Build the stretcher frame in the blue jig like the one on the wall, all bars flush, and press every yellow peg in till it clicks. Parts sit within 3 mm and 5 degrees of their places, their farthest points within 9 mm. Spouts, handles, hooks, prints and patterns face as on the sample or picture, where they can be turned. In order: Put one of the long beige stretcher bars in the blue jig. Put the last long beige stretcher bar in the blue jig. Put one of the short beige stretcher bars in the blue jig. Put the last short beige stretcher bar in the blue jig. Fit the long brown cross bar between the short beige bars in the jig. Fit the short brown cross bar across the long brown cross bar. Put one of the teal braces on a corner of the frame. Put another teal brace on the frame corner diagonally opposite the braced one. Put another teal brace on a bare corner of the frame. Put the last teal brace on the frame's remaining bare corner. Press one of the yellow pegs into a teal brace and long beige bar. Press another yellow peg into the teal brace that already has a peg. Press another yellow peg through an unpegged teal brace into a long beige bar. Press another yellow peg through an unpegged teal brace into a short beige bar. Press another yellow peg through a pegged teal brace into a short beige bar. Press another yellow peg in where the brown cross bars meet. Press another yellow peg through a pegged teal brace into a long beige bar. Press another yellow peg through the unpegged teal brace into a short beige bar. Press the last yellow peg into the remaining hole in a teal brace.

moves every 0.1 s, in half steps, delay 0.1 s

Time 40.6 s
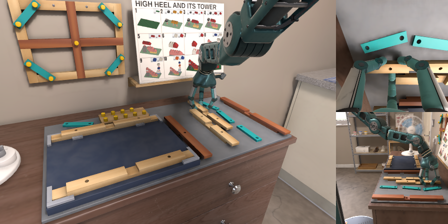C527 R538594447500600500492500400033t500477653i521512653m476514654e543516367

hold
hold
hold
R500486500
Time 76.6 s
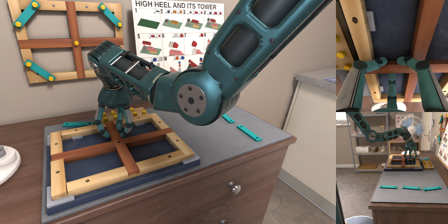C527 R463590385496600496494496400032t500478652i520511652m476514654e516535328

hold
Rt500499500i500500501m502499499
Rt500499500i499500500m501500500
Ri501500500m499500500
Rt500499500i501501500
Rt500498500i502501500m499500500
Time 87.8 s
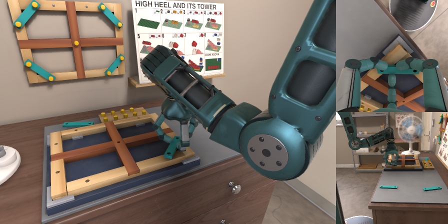C527 R509589368500600500425500434026t500480635i517510635m479512637e540546310

hold
R500506500
R500506500
hold
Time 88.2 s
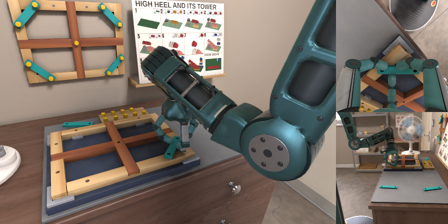C527 R509589368499600500425500434026t500480635i517510635m479512636e540546310

hold
Rt500499500i499500499m504498498
Rt500495501i504502501m499500500
Rt500489502i510506502m495503501
Rt500488502i511506502m493504502
Rm493504502
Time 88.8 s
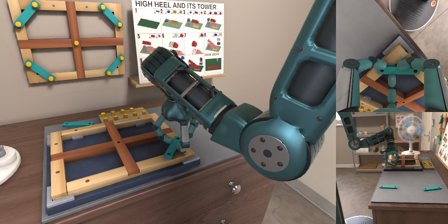C527 R509590368500600500425500434033t500475636i520512636m478513636e540546310

hold
R503494501
R505482504500502500500
R514474512500508500500
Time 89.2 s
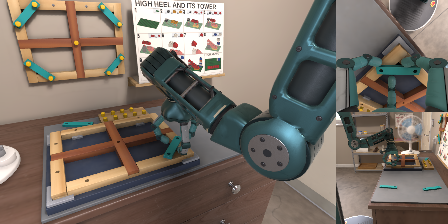C527 R509590368500600500425500434049t500467637i528516637m471516637e540546310

R529474522500516500500
R547480533500524500500
R562490542500530500500
R571498549499534498500
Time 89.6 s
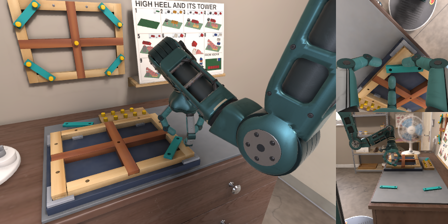C527 R515585372500600500419500442050t500467637i528516637m471517637e540545312

R573500552499536498500
R576500555500536500500
R580500557502536499500
R583500558501536497500
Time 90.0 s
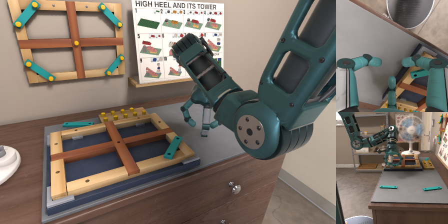C527 R530585383499600499407499464050t500467637i528516637m471517637e541544319

R584498560501536497500
R588500562502534499500
R588500562502532499500
R584502560500530500500
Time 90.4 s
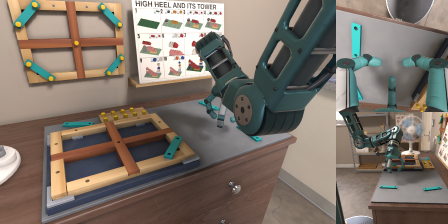C527 R548585395500600500401500489050t500467637i528516637m471517637e543541330

R580504557500528500500
R568516548501522497500
R549532536501516497500
R528540520502510499500
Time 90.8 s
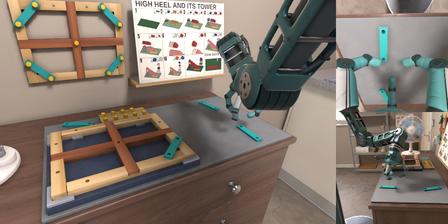C527 R565586407499600499400499509050t500467637i528516637m471517637e548536343

R511534507
R503522501
R499510498
hold
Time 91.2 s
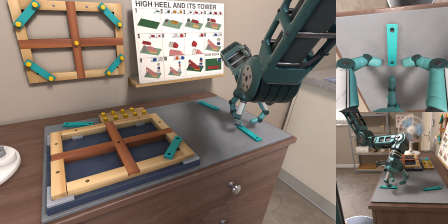C527 R569593409500600500401500514050t500467637i528516637m471517637e550534346

hold
hold
R500512500t500501500i499500500m501500500
R498524501t500506498i493496497m507496497
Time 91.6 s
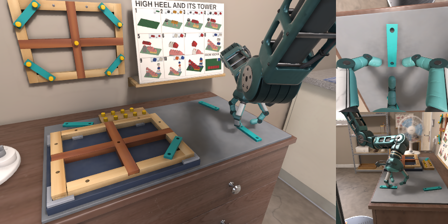C527 R569594409500600500401500513050t500467637i528516637m471517637e550534346

R498528501t500503499i498499499m502499499
R500524500t500504498i495497497m506497497
R500514500t500509495i488493493m512493492
Rt500498502i500500501m500500501
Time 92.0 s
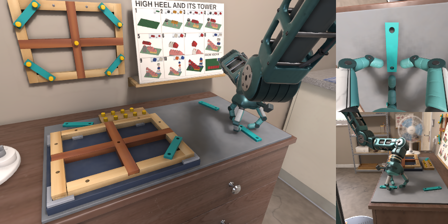C527 R569599409500600500401500513039t500471635i524514635m476514635e550534346

Rt500498502i504502503
hold
Rt500503501i499499502m501499502
Rt500506500m504498500
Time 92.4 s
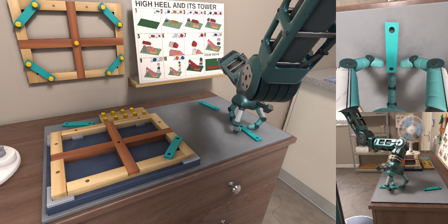C527 R569599410500600500401500513040t500471636i524514636m476514636e550534346

Rt500506500i496498500
Rt500505500i495497500m505497500
Rt500503500i495497500
Rt500503500m504498500
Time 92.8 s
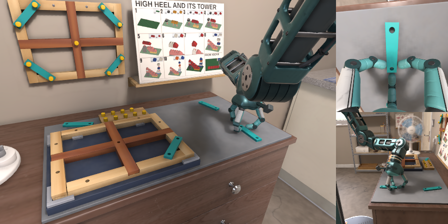C527 R569599410500600500401500513027t500478637i519511637m481511637e550534346

Rt500501500m505497500
Rt500498500i500500499
Rt500500499i498499499m501500499
Rt500503498i495497497m502499497
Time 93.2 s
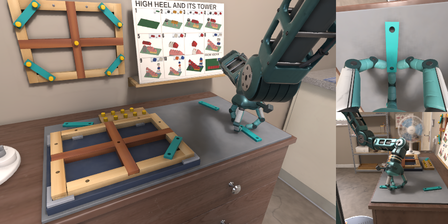C527 R569599410500600500401500513023t500478637i518510637m485509637e550534346

Rt500504498i494497497m503498497
hold
Ri496498498m501499500
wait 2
R500492500
R500480500
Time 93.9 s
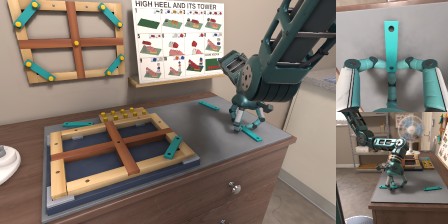C527 R569599410500600500401500513022t500478637i517510637m486508635e550534346

R497464499500498500500
R491452496500496500500
R472448491500486500500
R451454485499476498500
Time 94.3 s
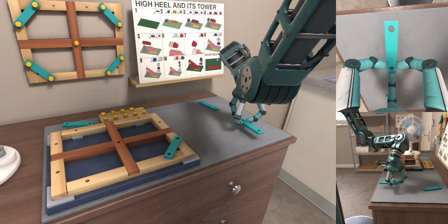C527 R567591409500600501401500511022t500478637i517510637m486508635e549534345

R437470479499468498500
R428488477498464501500
R426498477498462501500
R426500477500462500500
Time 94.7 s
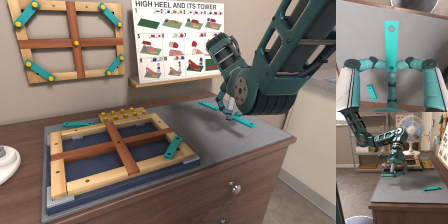C527 R554586405500600500401500488022t500478637i517510637m486508635e545538339

R427500478500462500500
R427500478501462502500
R427500478501462502500
R427500476498462501500
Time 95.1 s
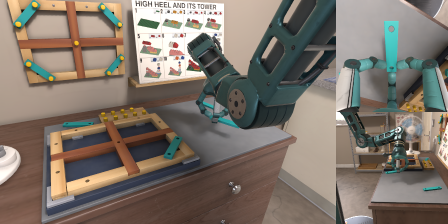C527 R538586401500600500408501461022t500478637i517510637m486508635e540540332

R428500477498462501500
R429500479500464500500
R431502478501464502500
R429500479501462502500
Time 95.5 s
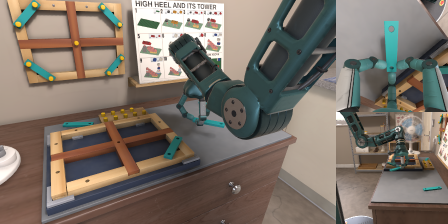C527 R523586396501600500422501438022t500478637i517510637m486508635e537542327

R428500477498462501500
R429500479498462501500
R431500478500462500500
R429500479501462502500
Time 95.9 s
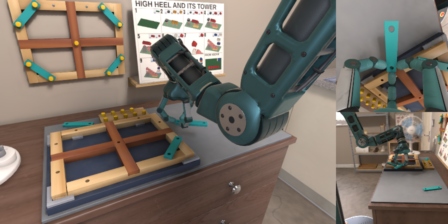C527 R508586392500600500442500419022t500478637i517510637m486508635e534542324

R428500477501464502500
R428500477498464501500
R426500477498462501500
R424500478500462500500
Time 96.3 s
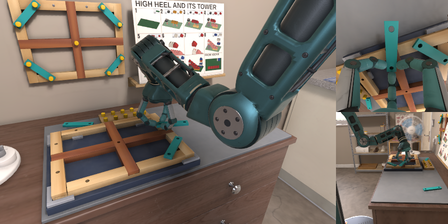C527 R493586387501600500466500406022t500478637i517510637m486508635e531542322

R424500478501462502500i496497497m500500501
R424500478501462502500
R425500475498462501500
R423498476498464501500
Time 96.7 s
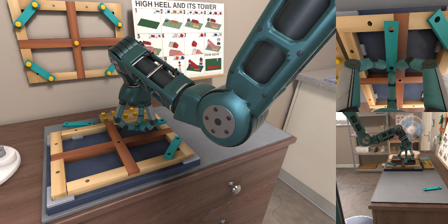C527 R477586382501600500493500400022t500478637i517510637m486508636e526541322

R421498477500464500500i496497497m501499498
R419500476501462502500
R418500474499462503500
R416500473499462503500
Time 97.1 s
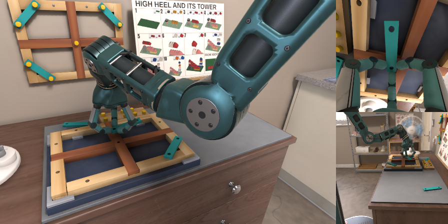C527 R461586377500600500520500402022t500478637i517510637m486508635e518538322

R414498472500462500500t500504498i496496497
R411500471500462500500i495496497m501499500
R412500473501464502500i495496497
R416500475499466503500t500505497i495496496
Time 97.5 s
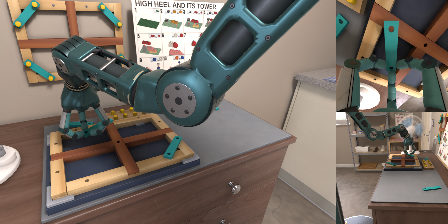C527 R442586371501600500546500411022t500478637i517510637m486508635e509533324

R427500478498470501500i495496496
R440500482500476500500i495496496
R457504486501482502500i495496496
R472506491501488502500t500504498i495496497m500500501
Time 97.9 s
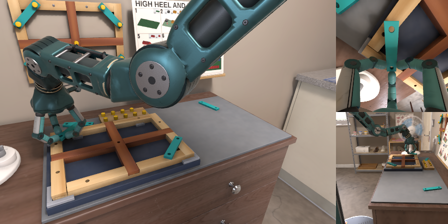C527 R428586367501600500563500422022t500478637i517510637m486508635e499526325

R488504495i496496497m499500501
R496502498i496496497
Ri496496497
Ri496496497
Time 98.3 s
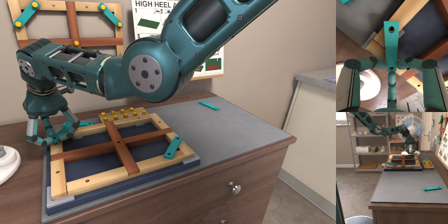C527 R425587366500600500566500425022t500478637i517510637m486508636e496524325

hold
R500506500498500501500t500503498i497497498m501500499
R501512502i497497498
R501514502i496497498
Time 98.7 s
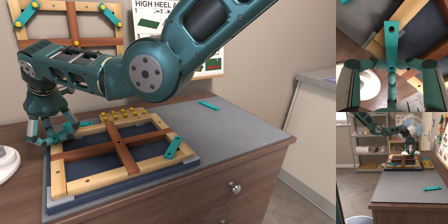C527 R425588366500600500566500425022t500478637i517510637m486508636e497524325

R500512500i496497497m499500500
R500508500
R500504500t500504498i496497497m501499499
Ri496497497
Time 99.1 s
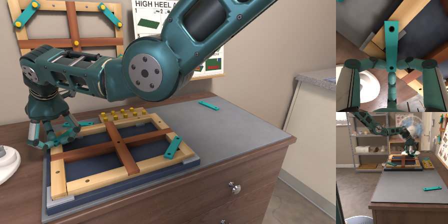C527 R425590366500600500566500425022t500478637i517510637m486508635e496524326

Rt500503498i497497498m500500501
Ri497497498m500500501
Ri496497497
Ri497497498
Rt500501499i499499499
Rt500499500i501500500
Rt500498500i501501500m499501500
Rt500497500i502501500m498501500
Rt500497500i503502500m497502500
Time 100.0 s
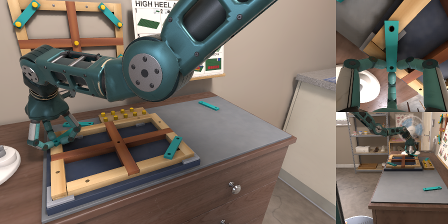C527 R425590366500600500566500425024t500477637i518510637m485508636e496524326

Rt500495500i506503500m492505500
Rt500491502i510506501m488507501
Rt500493501
Rm493504501
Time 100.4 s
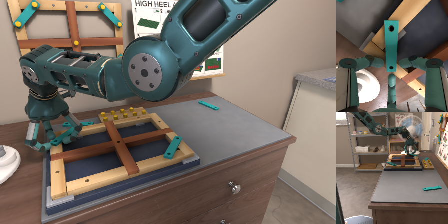C527 R425590367500600500566500425042t500469638i525515637m476514636e496524326

Ri502501500
hold
R500498500
R501488502500502500500
R501472506500504500500
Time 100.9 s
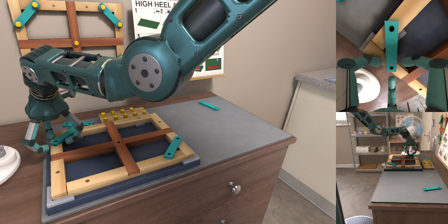C527 R425590367500600500566500425049t500467638i529516638m472516637e496524326

R500456516500508500500
R501442530500512500500
R502430547500520500500
R503422561500528500500
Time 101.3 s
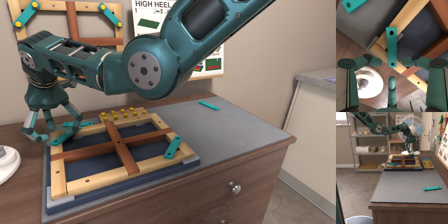C527 R425582370500600500562500421049t500467638i529516638m472516637e496523327

R505420567500532500500
R504420570500532500500
R504418570499532498500
R502416571501534497500
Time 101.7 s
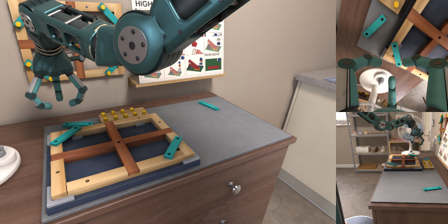C527 R426565383499600500543500410049t500467638i529516638m472516637e491515334

R504420570502532499500
R504424565500530500500
R504434558500526500500
R502444547502522499500
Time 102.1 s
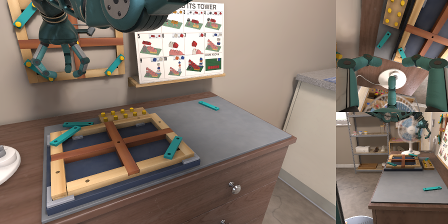C527 R427549397500600500521500402049t500467638i529516638m472516637e486500344

R503460533502516499500
R499472522500510500500
R499488510500506500500
hold
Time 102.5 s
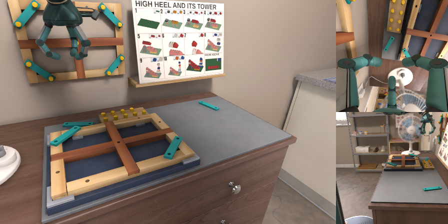C527 R428539405500600500509500400049t500467638i529516638m472516637e483487349

R500500500
hold
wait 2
R500506500
R500514500e500518500
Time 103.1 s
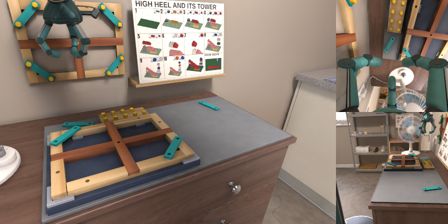C527 R428539406500600500508500400049t500467638i529516638m472516637e482486349

R502526499e500532500
R500536500e500540500
R498544501e500542500
R500554500e500548500
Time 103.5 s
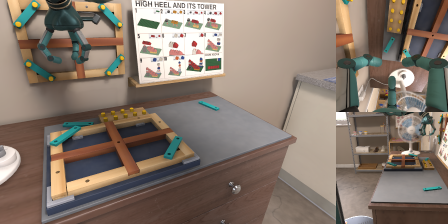C527 R428544406500600500508500400049t500467638i529516638m472516637e482491349

R500558500e502548499
R500552500e500546500
R500548500e500546500
R500544500e500548500
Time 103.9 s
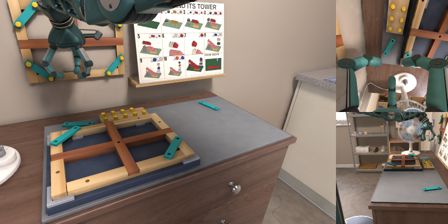C527 R428556406500600500508500400049t500467638i529516638m472516637e482501349

R500544500e500548500
R500544500e500546500
R500546500e500546500
R500546500e500546500
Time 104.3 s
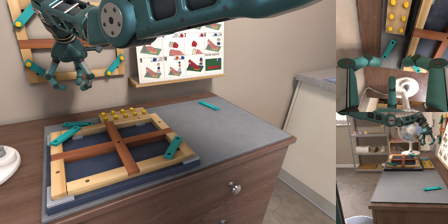C527 R428565406500600500508500400049t500467638i529516638m472516637e482511349

R500546500e500548500
R500546500e500548500
R500548500e500548500
R500548500e500548500
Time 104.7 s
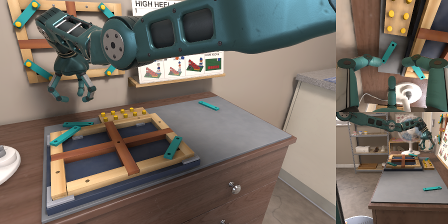C527 R428575406500600500508500400049t500467638i529516638m472516637e482521349

R500546500e500548500
R500546500e500548500
R500546500e500548500
R500544500e500546500
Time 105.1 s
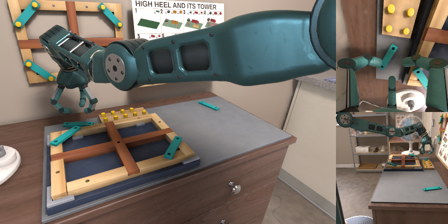C527 R428585406500600500508500400049t500467638i529516638m472516637e482531349

R500536500e500544500
R500526500e500536500
R500514500e500520500
hold
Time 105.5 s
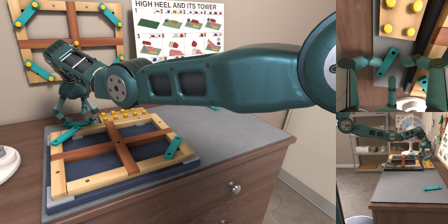C527 R428593406500600500508500400049t500467638i529516638m472516637e482540349

hold
hold
hold
R500514500
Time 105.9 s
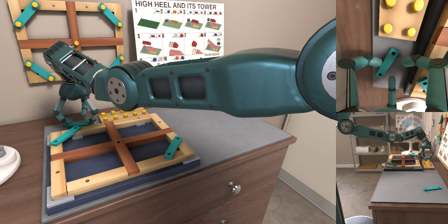C527 R428593406500600500508500400049t500467638i529516638m472516637e482540349

R500524500
R500530500
R500526500
hold
